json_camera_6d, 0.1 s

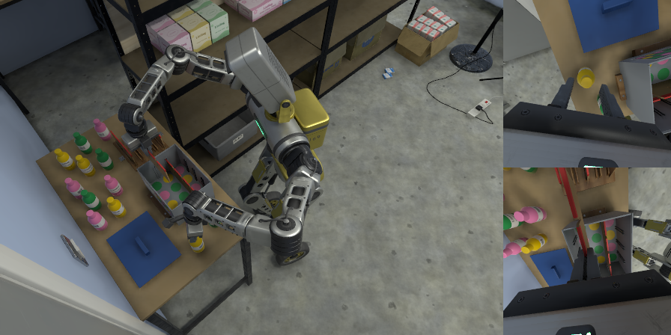R -379 -58 1286, 1 52 85, 75 -57 34, 3. L -204 221 1203, -19 55 81, -20 -83 52, 48. Base. Camera 1295, -2 -53 -85
{"right": {"position": [-0.379, -0.058, 1.286], "rotation": [-0.661, -0.635, 0.400, 0.750, -0.568, 0.339], "gripper": 0.003}, "left": {"position": [-0.204, 0.221, 1.203], "rotation": [-0.962, 0.065, -0.266, -0.200, -0.830, 0.520], "gripper": 0.048}, "base": [0.000, 0.000, 0.000]}

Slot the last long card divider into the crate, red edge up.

{"right": {"position": [-0.346, -0.027, 1.266], "rotation": [-0.661, -0.633, 0.403, 0.750, -0.567, 0.340], "gripper": 0.000}, "left": {"position": [-0.204, 0.221, 1.203], "rotation": [-0.962, 0.065, -0.266, -0.200, -0.831, 0.520], "gripper": 0.048}, "base": [0.000, 0.000, 0.000]}
